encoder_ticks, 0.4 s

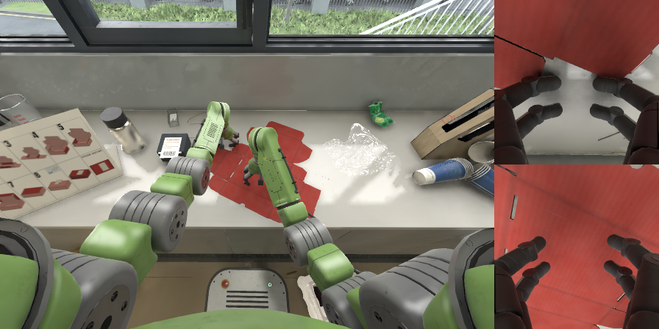R joints -20 -1 46 63 128 137 59, 500 -43 33, 0 0 -100, 1 100 0, 73, tips 18 -44 147, 18 45 147, -18 44 147, -18 -44 147. L joints -8 52 -4 40 153 87 72, 723 118 3, 24 0 -97, 1 100 0, 33, tips 18 24 131, 18 -24 131, -18 -24 131, -18 24 131. Torso joints 704. Base. Head 1 56. Camera 107 1 738, 55 1 -83, 2 -100 0
1815,2037,2571,2760,3504,3607,2724,73,18,-44,147,18,45,147,-18,44,147,-18,-44,147,1960,2637,2001,2501,3785,3042,2870,33,18,24,131,18,-24,131,-18,-24,131,-18,24,131,704,0,0,2048,2059,2686

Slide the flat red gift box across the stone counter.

1815,2039,2570,2758,3505,3606,2725,73,18,-45,147,18,45,147,-18,44,147,-18,-44,147,1980,2432,2097,2732,3725,3198,2780,33,18,24,131,18,-25,131,-18,-25,131,-18,25,131,704,0,0,2048,2060,2686
